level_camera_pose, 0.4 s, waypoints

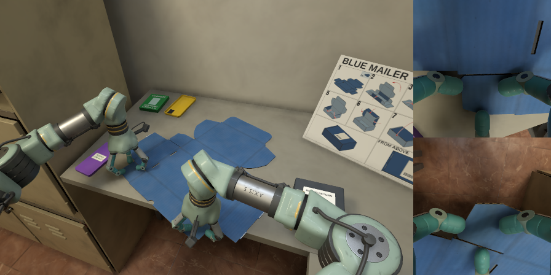R -47 614 367, -10 99 11, -71 -15 68, 41, tips 0 -29 133, 24 15 133, -24 14 133. L -279 611 583, 3 99 -11, 97 -6 -22, 42, tips 0 28 133, 27 -16 134, -24 -14 133. Base. Camera 615, -3 64 77, 100 5 0
R488653342490599511429485568041t500500500i500500500m500500500 L430653396503599489597494478042t500500500i500500500m500500500 B500500500

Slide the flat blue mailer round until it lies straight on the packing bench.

R499654332488599508417486555040t500503499m500501500 L433654374506599488600493495027i495507499m500500501
